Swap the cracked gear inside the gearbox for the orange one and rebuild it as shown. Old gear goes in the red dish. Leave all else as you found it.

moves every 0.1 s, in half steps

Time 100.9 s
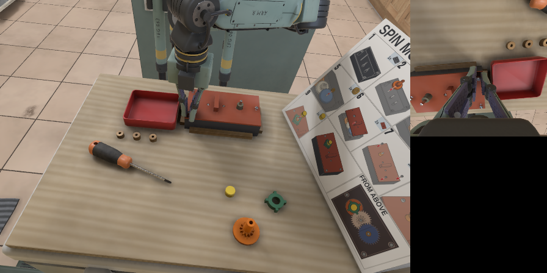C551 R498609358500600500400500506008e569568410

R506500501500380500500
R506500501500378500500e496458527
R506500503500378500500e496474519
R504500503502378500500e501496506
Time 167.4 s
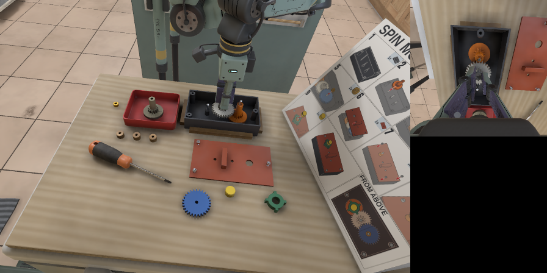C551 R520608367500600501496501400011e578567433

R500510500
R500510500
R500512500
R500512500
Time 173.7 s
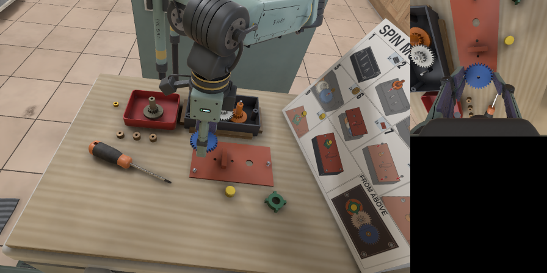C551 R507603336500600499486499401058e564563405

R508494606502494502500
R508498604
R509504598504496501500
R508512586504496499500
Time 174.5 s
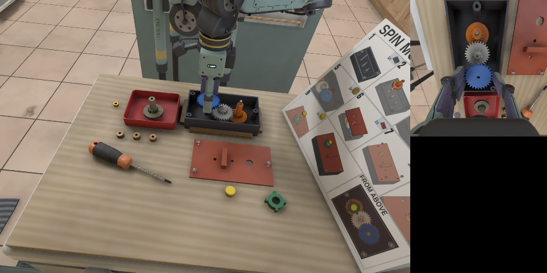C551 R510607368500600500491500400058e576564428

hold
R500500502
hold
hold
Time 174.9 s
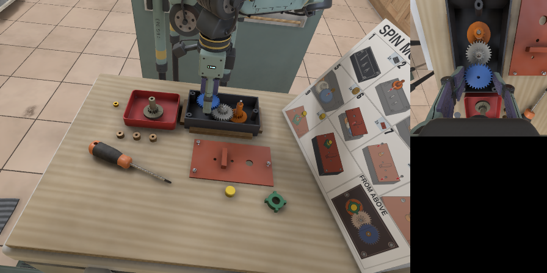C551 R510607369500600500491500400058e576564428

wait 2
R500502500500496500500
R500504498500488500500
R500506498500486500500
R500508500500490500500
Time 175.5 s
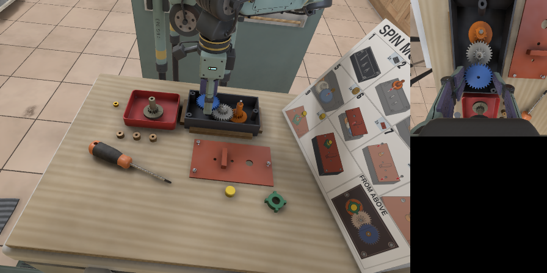C551 R510608368500600500498500400058e576564428

R500512500500494500500
R500512500
R500512500
R500510500
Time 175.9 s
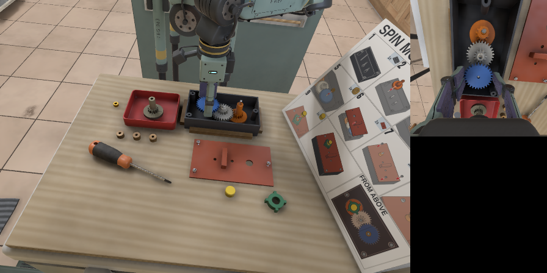C551 R510611368500600500500500400058e576564428

R500512500
R500512500
R500512500
R500510500
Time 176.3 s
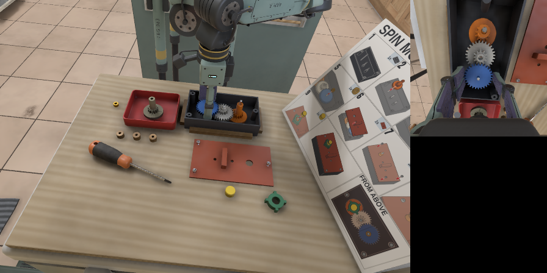C551 R510613368500600500500500400058e576566428

hold
hold
R500500500500500500510
R500500500500500500508
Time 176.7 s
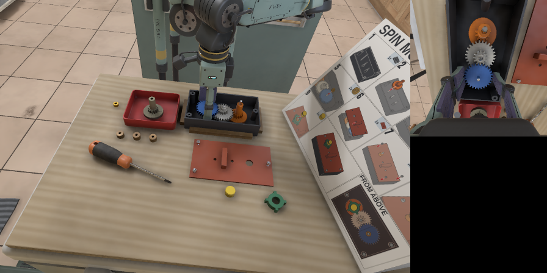C551 R510614368500600500500500400060e577566428

hold
hold
hold
hold
R500478500500500500460
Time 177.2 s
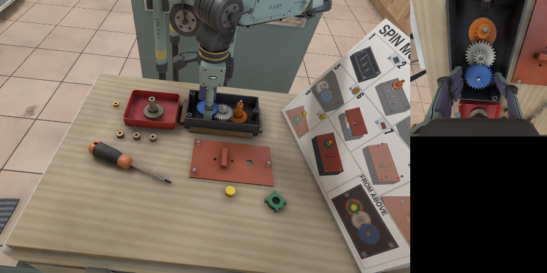C551 R510614368500600500500500400066e577566428

R494454501500500500460
R468446502500502500462
R438450504
R410464508500504500500
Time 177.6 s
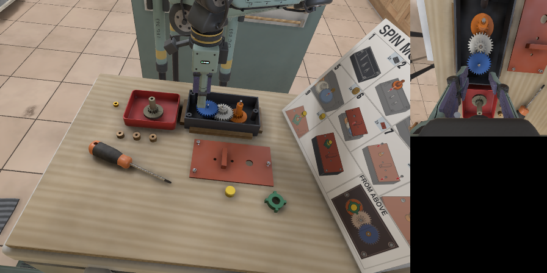C551 R503604369500600500499500400039e573560424

R396474510500504500500e453478422
R388484509500504500500e446484414
R388492509500504502500e440492411
R390500511500504502500e434498412
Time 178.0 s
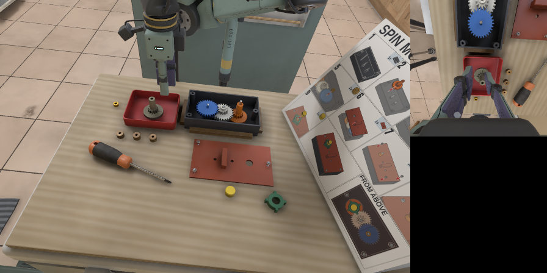C551 R480600371500600500496500400025e561555407

R390506511500504502500e427510407
R390514509500504502500e419514410
R396522508500504502500e421510426
R416530507500504502500e433524434
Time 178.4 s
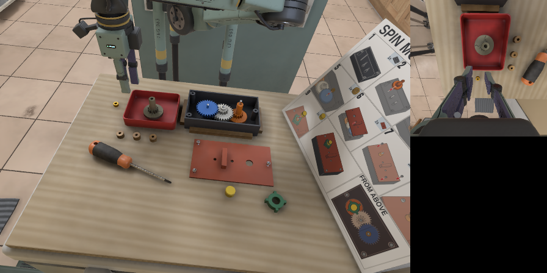C551 R460602373500600500494500400025e545557389

R442536506e453536448
R468534502500502502500
R486528502
R496514501
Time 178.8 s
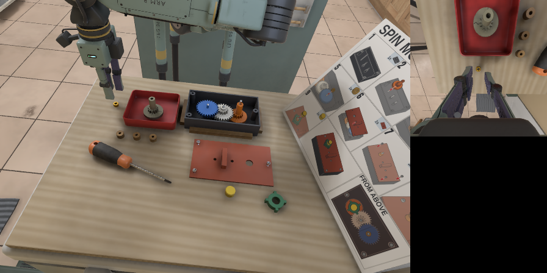C551 R449609374500600501492501400025e538562382

hold
R500500500
hold
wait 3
R500522500
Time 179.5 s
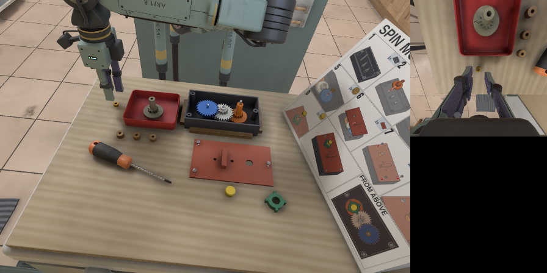C551 R449610374500600500492500400025e538562382

R500542500
R500548500500500498500
R500538500
R500522500
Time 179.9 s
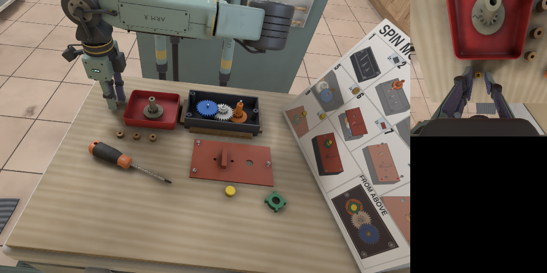C551 R449618374501600500492500400025e538565380

hold
hold
R500500502500500500484
hold
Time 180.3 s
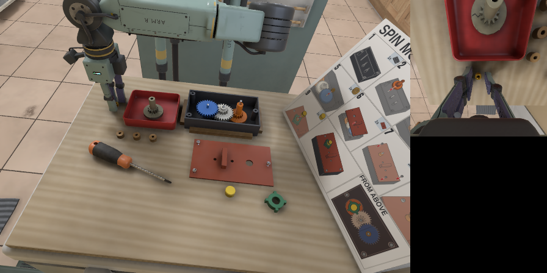C551 R449619374500600500492500400024e538566380

R500500500
hold
hold
hold
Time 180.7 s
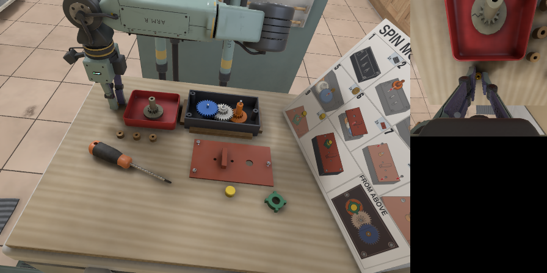C551 R449619374500600500492500400012e538566380

hold
R500500500500500500497
R500500500500500500497
R500500500500500500497
R500500500500500500497
R500500500500500500497
R500500500500500500497
R500500500500500500497
R500500500500500500497
R500500500500500500497
R500496500500500500497
R500476500500500500497
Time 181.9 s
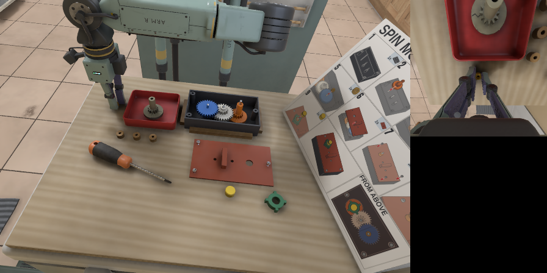C551 R449619374500600500492500400012e538566380

R504452499500500500497
R524432497498500500497
R548426496500500500497
R576436494500500500497
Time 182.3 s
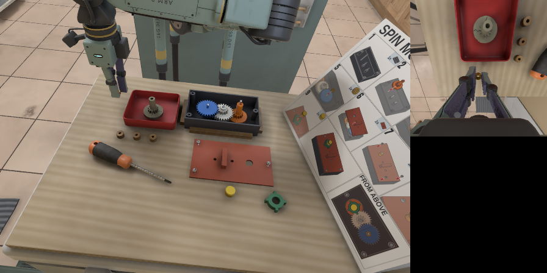C551 R454606374500600500492500400012e542561384

R594456491500500500497
R610472489500500500505
R612484489e578514570
R614494489e576506583
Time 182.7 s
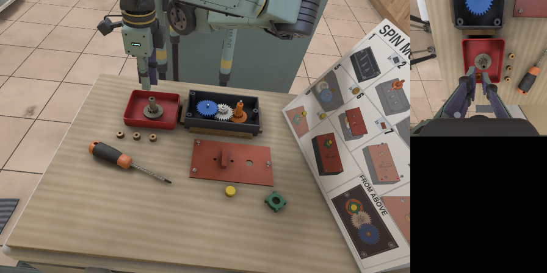C551 R472599372499600499492499400012e558565397

R616502490e569498594
R614512491e563504594
R606518490e550502590
R589524490e537500578
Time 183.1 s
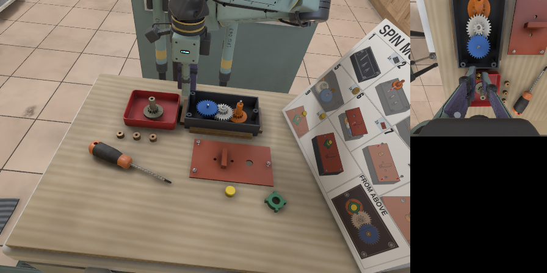C551 R499601369499600500492500400012e572566417

R572528492e528510557
R546528496e518520530
R524526499e510516515
R508514499
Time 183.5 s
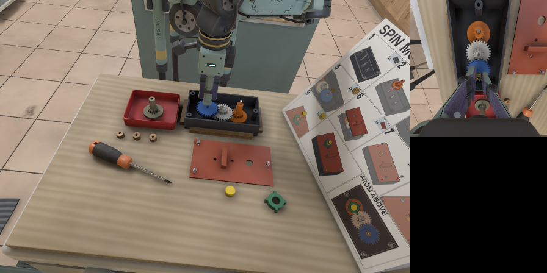C551 R510607368500600500492500400012e576569425

hold
hold
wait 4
R500504500
R500508500
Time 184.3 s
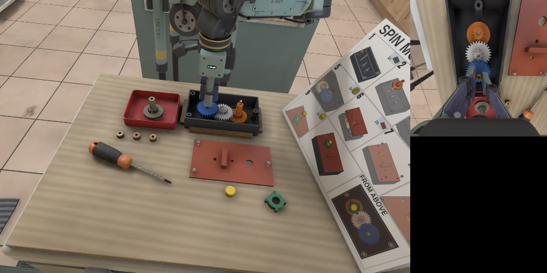C551 R510607368500600500492500400012e577569425

R500512500
R500512500
R500512500
R500510500
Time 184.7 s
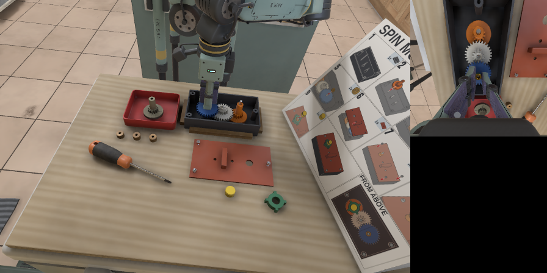C551 R510610368500600500492500400012e577570425

R500510500
R500510500
hold
R500502500
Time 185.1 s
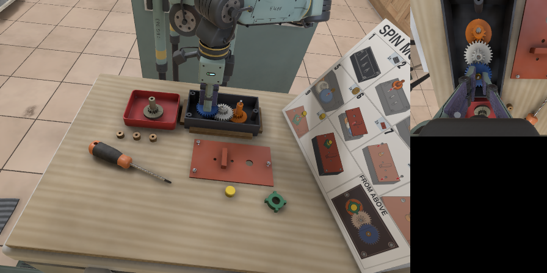C551 R510612368500600500492500400012e577571425

hold
hold
R500502500502500500513
hold
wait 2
